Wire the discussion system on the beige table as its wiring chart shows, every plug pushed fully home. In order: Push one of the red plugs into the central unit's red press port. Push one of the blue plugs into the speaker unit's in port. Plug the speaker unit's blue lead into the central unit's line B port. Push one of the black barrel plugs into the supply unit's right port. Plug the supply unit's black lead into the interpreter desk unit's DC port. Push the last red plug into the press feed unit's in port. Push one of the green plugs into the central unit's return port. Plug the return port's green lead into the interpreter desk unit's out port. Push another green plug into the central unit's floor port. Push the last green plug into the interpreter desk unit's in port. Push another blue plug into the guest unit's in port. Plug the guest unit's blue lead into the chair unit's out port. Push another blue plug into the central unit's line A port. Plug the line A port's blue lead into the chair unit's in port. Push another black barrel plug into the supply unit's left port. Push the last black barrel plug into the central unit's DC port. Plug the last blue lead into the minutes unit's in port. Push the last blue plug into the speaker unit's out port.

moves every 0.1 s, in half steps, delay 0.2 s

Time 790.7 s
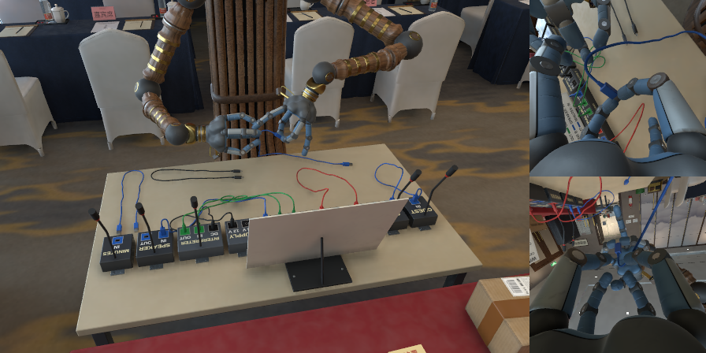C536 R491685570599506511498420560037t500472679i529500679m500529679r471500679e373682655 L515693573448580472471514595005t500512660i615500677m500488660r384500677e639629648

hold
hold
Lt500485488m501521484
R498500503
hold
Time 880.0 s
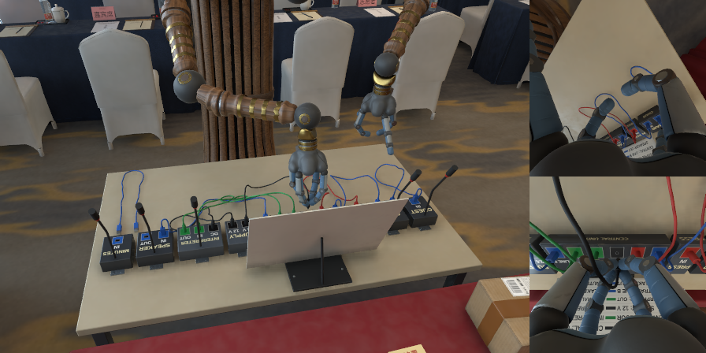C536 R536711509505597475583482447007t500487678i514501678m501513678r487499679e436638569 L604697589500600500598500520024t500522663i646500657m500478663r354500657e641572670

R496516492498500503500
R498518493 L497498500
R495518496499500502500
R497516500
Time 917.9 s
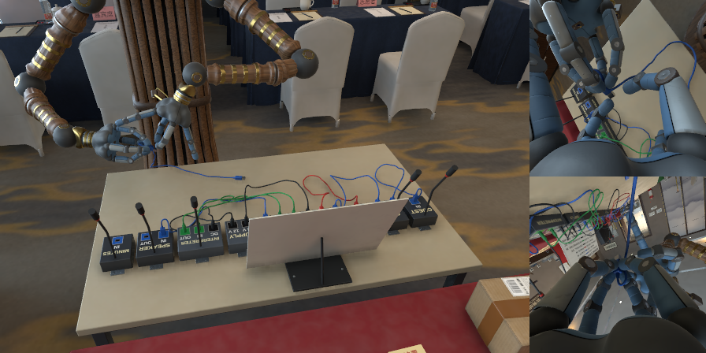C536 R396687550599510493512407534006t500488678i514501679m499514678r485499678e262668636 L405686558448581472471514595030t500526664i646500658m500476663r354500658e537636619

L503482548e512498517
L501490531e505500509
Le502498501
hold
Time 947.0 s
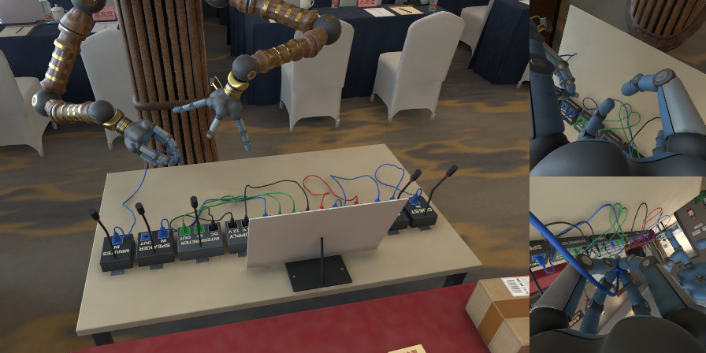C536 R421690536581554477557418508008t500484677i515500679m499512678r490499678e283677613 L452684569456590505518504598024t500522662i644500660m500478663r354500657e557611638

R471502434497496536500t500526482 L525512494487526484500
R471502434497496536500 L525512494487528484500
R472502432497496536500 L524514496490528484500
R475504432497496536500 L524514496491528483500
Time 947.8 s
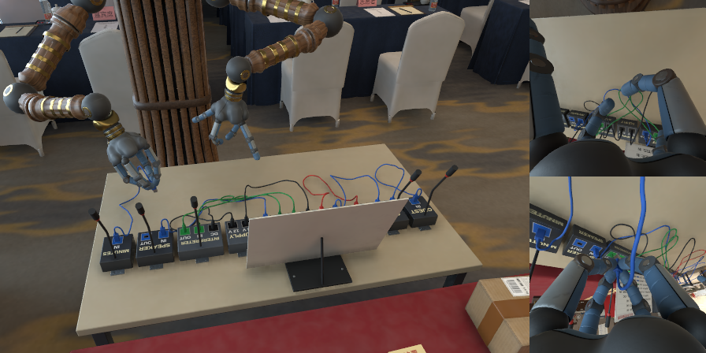C536 R408696504543588481590459515008t500484677i515500679m499513678r490499678e289649571 L464691566480598503560510579024t500522662i643500660m500478663r354500657e556601630

R493542428502496527500 L524514496494530485500
R494542437501496524500 L521514496495528483500
R498540450499498514500r537501469 L524514496496528482500
R499536463 L521512496497528485500
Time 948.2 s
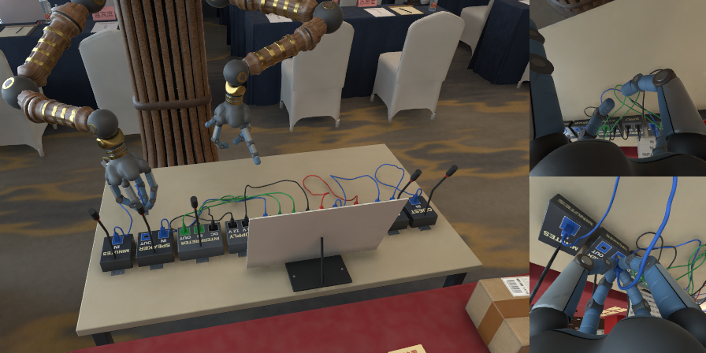C536 R406706488525596485596478518008t500485677i515500679m500512678r490499678e302638558 L470695564492600501578505563024t500522662i643500660m500478663r354500657e554596625

R498522483497500500500 L511506499497516490500
hold
R498500503t500524484i462500471m501464472r535501472
Rt500519488i469500478m501471479r528501479 L498498503500500500500
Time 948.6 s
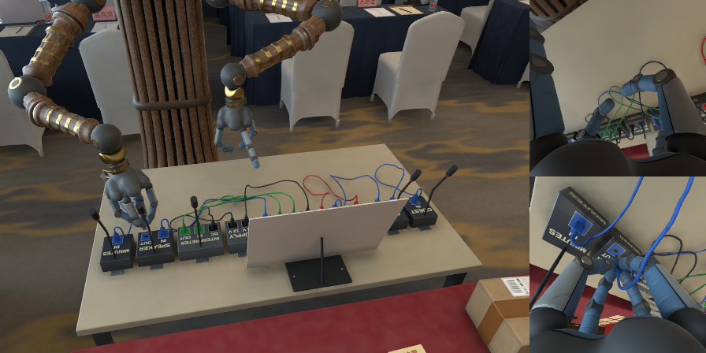C536 R406711482522596484596481519008t500485677i515500679m499512678r490499677e306638557 L474697563500600500585500552024t500522662i643500660m500478663r354500657e553594623

Ri470500479m500471480r527501480
hold
hold
R501508498502500501500
R503518492
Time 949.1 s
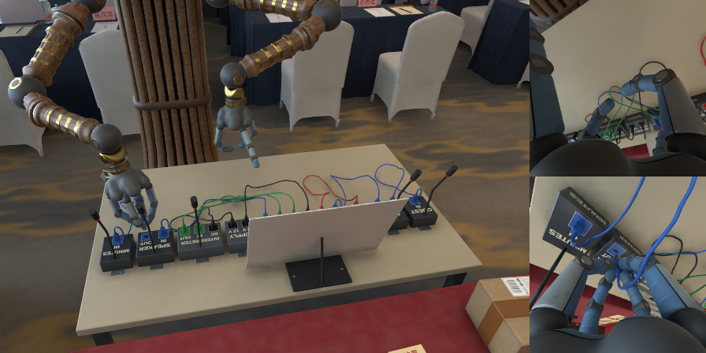C536 R406711482523596483596481519009t500484678i515500679m499513678r489499678e306638557 L474697563500600500585500552024t500522662i643500660m500478663r354500657e553594623

R503520492
R501520496499500502500
R498516499
R499512502
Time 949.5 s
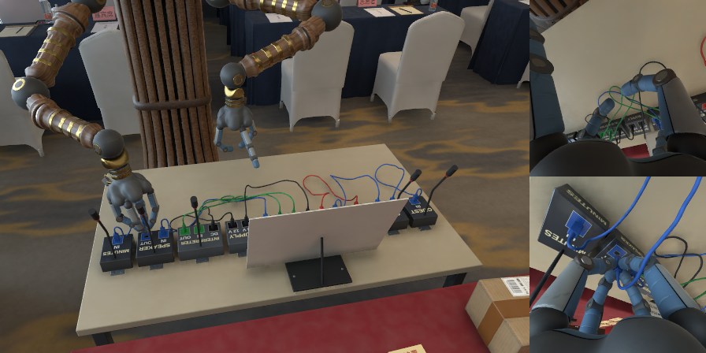C536 R406716481521596484596482519009t500484678i515500679m499513678r489499678e309639556 L474697563500600500585500552024t500522662i643500660m500478663r354500657e553594623

R499510502
R499510502
Rt500521486i466500475m501468476r531501476
Rt500524484i463500472m501464473r534501473
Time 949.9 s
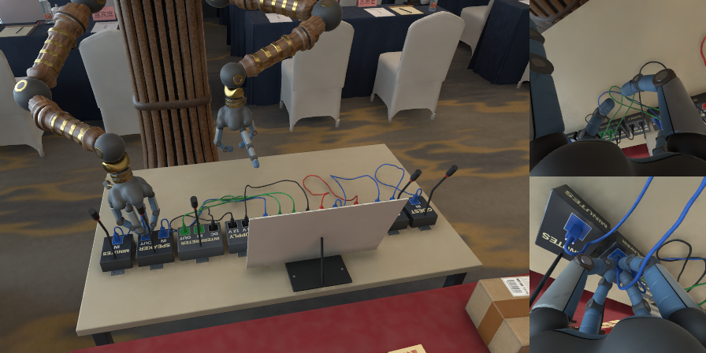C536 R406718480521596484597482519009t500484678i515500679m499513678r489499678e310640557 L474697563500600500585500552024t500522662i643500660m500478663r354500657e553594623

Rt500526482i460500468m501461469r538501469 L498498499
R499508502
hold
R499506502500492500500t500526482
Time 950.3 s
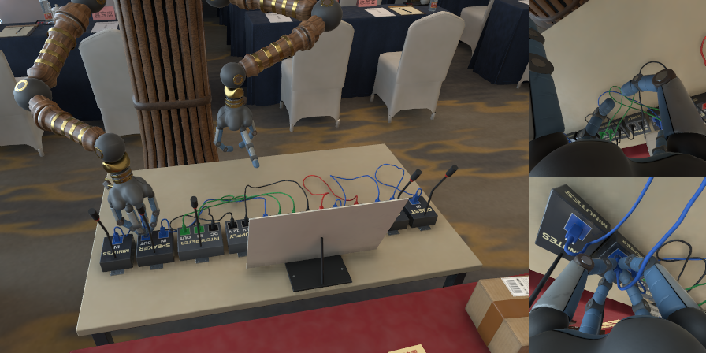C536 R406718480521596484596482519008t500485677i515500678m499512678r490499677e310640557 L474697563500600500585500552024t500522662i643500660m500478663r354500657e553594622

R499506502500484500500
R499506502500480500500e506492492
R499504502500484500500
R500504503501498498500
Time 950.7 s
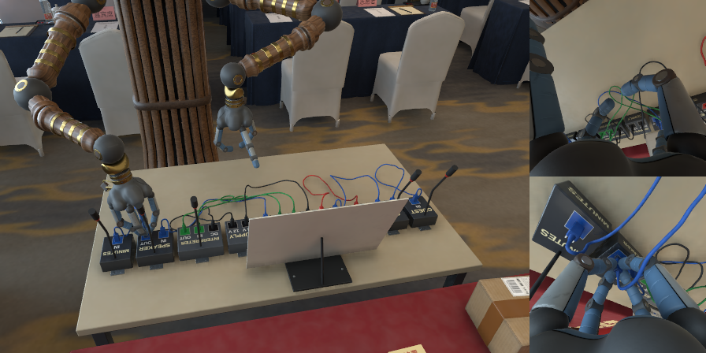C536 R406719480522596486595482527008t500485677i515500678m499512678r490499677e310640557 L474697563500600500585500552024t500522662i643500660m500478663r354500657e553594622

R500506503501510498500
hold
L499500502
hold
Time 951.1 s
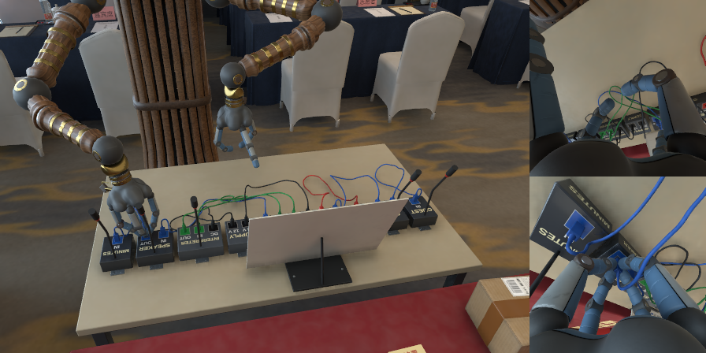C536 R406719480523596486595482527008t500485677i515500678m499512678r490499677e310640556 L474697563500600500585500552024t500522662i643500660m500478663r354500657e553594622

hold
R500512503
R500518503
R500522503500502500500
R500528503
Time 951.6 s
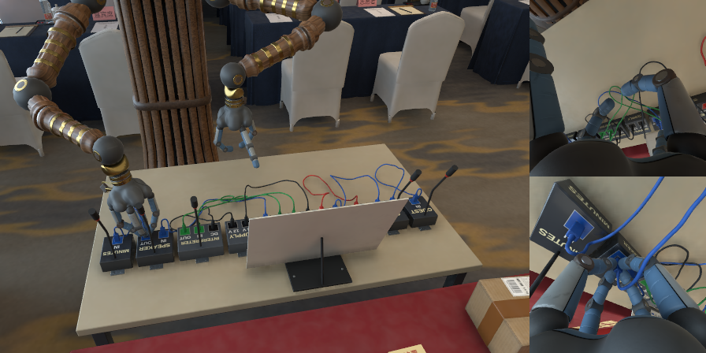C536 R406719480523596486595482527008t500485677i515501678m499513678r490499677e310640556 L474697563500600500585500552024t500522662i643500660m500478663r354500657e553594622

hold
hold
hold
hold
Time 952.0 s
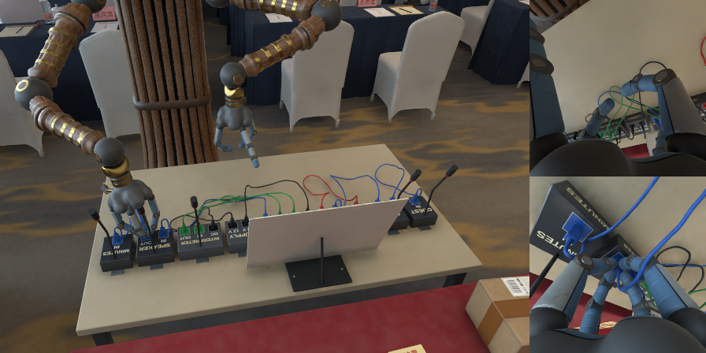C536 R406721480522596486595482526008t500485677i515501678m499513678r490499677e311640557 L473697563500600500585500552024t500522662i643500660m500478663r354500657e553594622

R500524503
R500528503
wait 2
R500516503
R500506503t500525483i461499470r537501470
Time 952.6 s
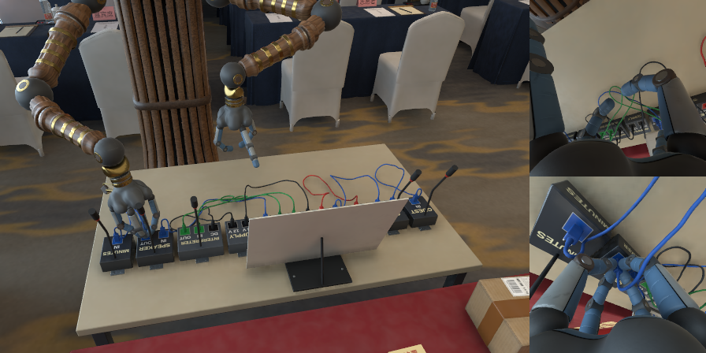C536 R406721480522596486595482526008t500485677i515501678m499513678r490499677e311641557 L474697563500600500585500552024t500522662i643500660m500478663r354500657e553594622

R500504503t500518488i470499479m501471479r527501479
Rt500504497i490499493m501492493r506501494
Rt500494501i506499500m501508500r490501501
Rt500493502i508499501m501510502r488501502
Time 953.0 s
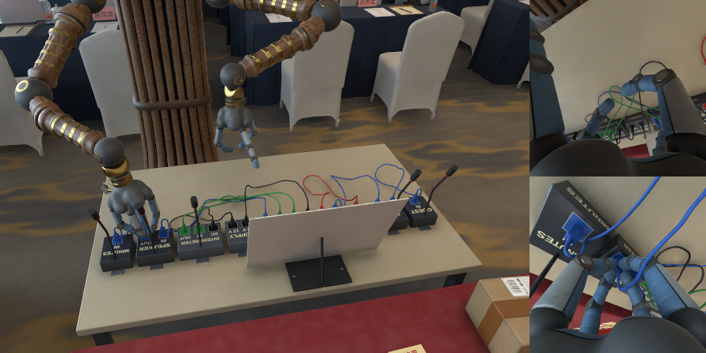C536 R406720480522597486595482526009t500484677i515501678m499513678r489499677e311640557 L474697563500600500585500552024t500522662i643500660m500478663r354500657e553594622

Rt500493502i508499501m501510502r488501502
R496498502t500494502i506500501
R496484502t500489501i508500500m500510500r492500500
R497470500498502499500t500489501i506500500m500511501e496484492
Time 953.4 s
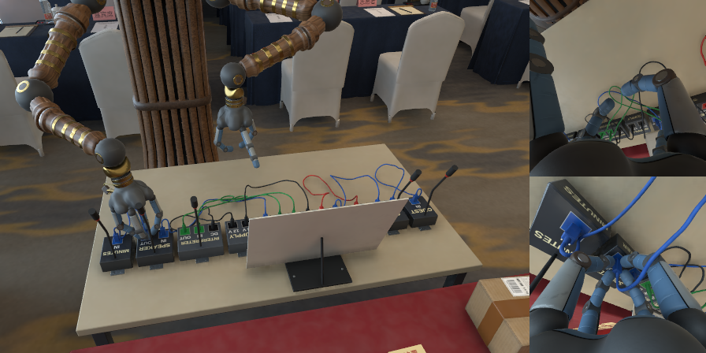C536 R407721480522597486595482526023t500478678i522500679m500521678r477500678e311641557 L474697563500600500585500552024t500522662i643500660m500478663r354500657e553594623

R499468502500514500500t500491500m500511501
R500476503501528498500t500497500r499500501
R502488504501536498500t500503499m499505501
R500492503502536501500t500505499
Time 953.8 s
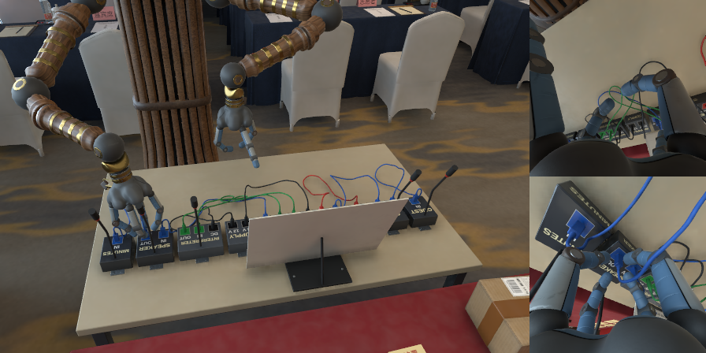C536 R406716480521597484597482519045t500466679i529500679m501531678r471500678e309639556 L474697563500600500585500552024t500522662i643500660m500478663r354500657e553594623

R500494503502536501500t500504500m500498501
R500494503500536500500m500495500
R499492504497536500500
R495486509497536500500e508502499
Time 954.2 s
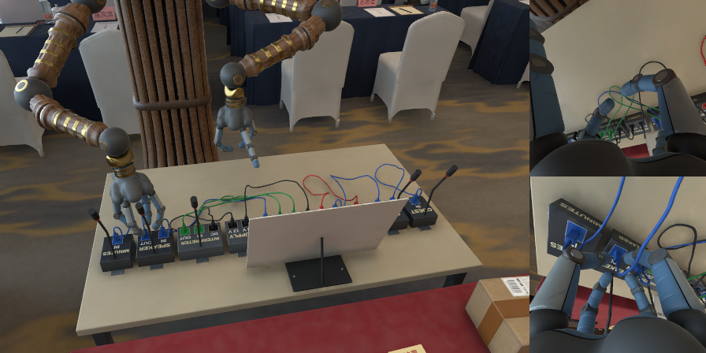C536 R407714480516597481598482494043t500471679i529500679m500534679r471500679e311640556 L474697563500600500585500552024t500522662i643500660m500478663r354500657e553594623

R492472517498528499500
R487456526500518500500
R483442538500508500500
R482434542
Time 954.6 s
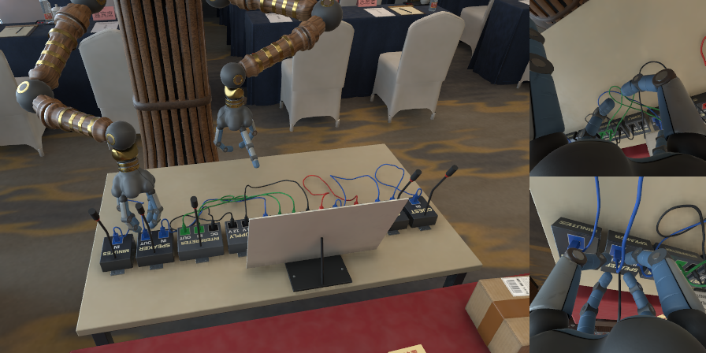C536 R405709483511596475593482468038t500471679i529500679m500529679r471500679e309641557 L474697563500600500585500552024t500522662i643500660m500478663r354500657e553594623

R485456529
hold
hold
hold
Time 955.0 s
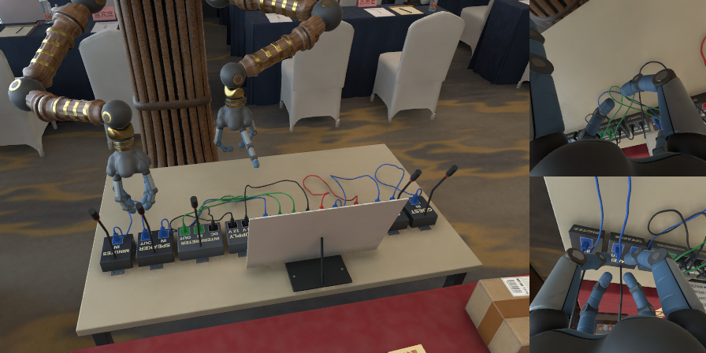C536 R402699489510596475592481466038t500471679i529500679m500529679r471500679e305640558 L473697563500600500585500552024t500522662i643500660m500478663r354500657e553594623

hold
hold
R493470535t500495500i505500500m500505500r495500500e484492500 L494470521e503478502
R485444567e469490506 L491442541
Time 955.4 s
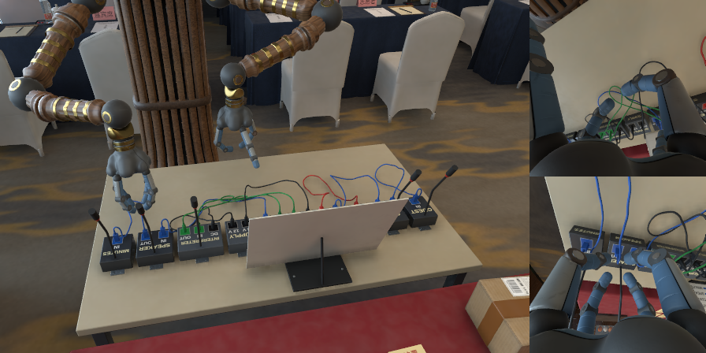C536 R403699489510596475592482466038t500471679i529500679m500529679r471500679e305640558 L474697563500600500585500552024t500522662i643500660m500478663r354500657e553594622

R479436578m500504500e467494510 L489430550
R479440578e471496508 L488430547
R475448577e471498510 L490434545
R469456578e468500515 L491440541
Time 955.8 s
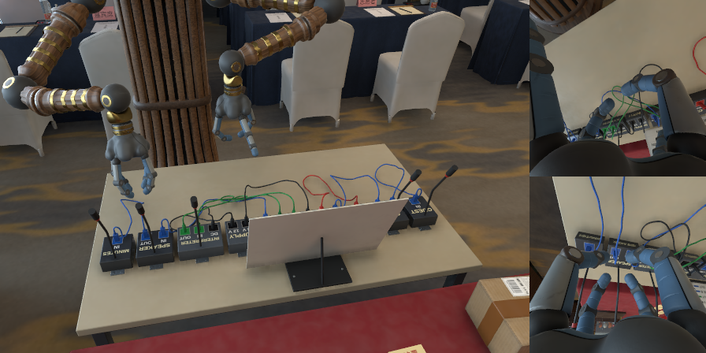C536 R400688503510596474592481466047t500466679i534500679m500534679r467500679e297639561 L472685571500600499585501552024t500522662i643500660m500478663r354500657e556584627

R462464580 L493462525
R456468582e459502523
R453472582e445472515
R450474583e434444506
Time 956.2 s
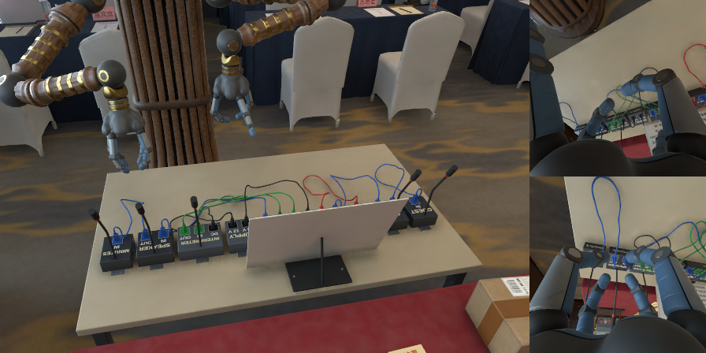C536 R393679520511596474592481466048t500466679i534500679m500534679r467500679e287640566 L471674578500600499585501552024t500522662i643500660m500478663r354500657e557579631

R450476583e437446509
R452476584e440446511
R452474587e444444512
R454476581e454466520
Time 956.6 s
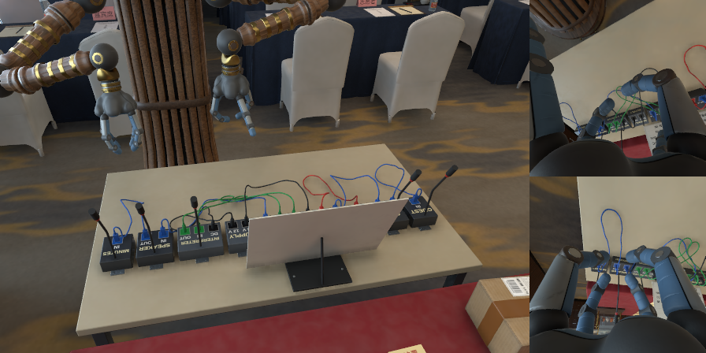C536 R382673538510596474592481466048t500466679i534500679m500534679r467500679e273628569 L471675578500600500585500552024t500522662i643500660m500478663r354500657e557579631

R472486549
R489494517
hold
R500500500
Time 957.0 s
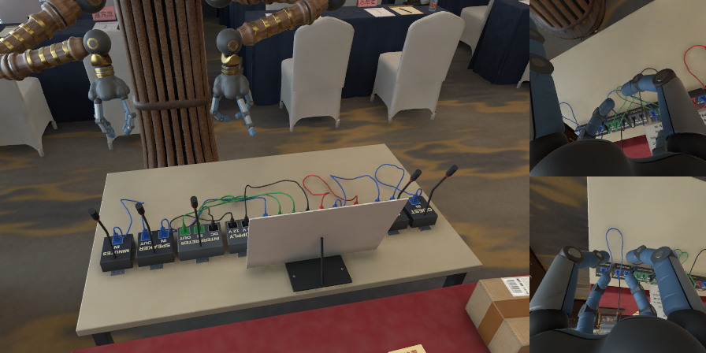C536 R375669551510596474592481466048t500466679i534500679m500534679r467500679e266624572 L470674578500600500585500552024t500522662i643500660m500478663r354500657e557579630

hold
hold
hold
hold
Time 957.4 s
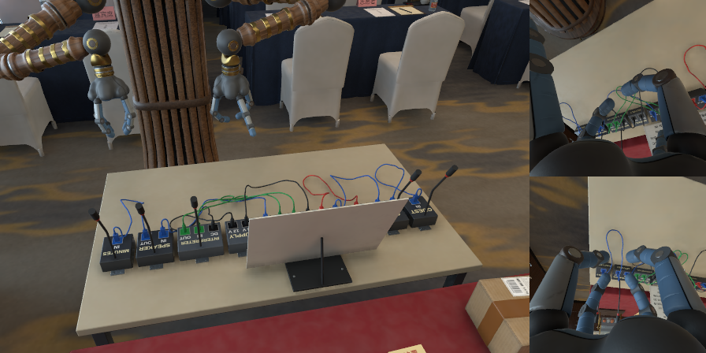C536 R375670551510596475592482466048t500466679i534500679m500534679r467500679e266624572 L471675578500600500585500552024t500522662i643500660m500478663r354500657e557579630

hold
hold
hold
hold
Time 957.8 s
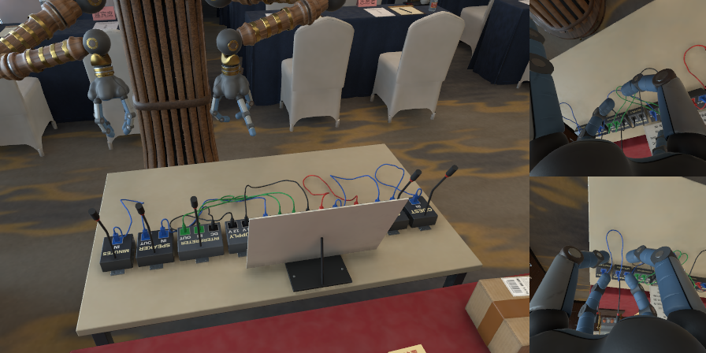C536 R375670551510596475592482466048t500466679i534500679m500534679r467500679e266624572 L471675578500600500585500552024t500522662i643500660m500478663r354500657e557579630

hold
hold
hold
hold
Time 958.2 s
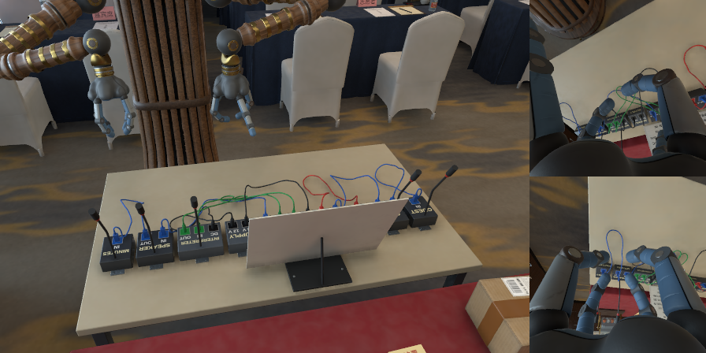C536 R375670551510596475592482466048t500466679i534500679m500534679r467500679e266624572 L471675578500600500585500552024t500522662i643500660m500478663r354500657e557579630

done
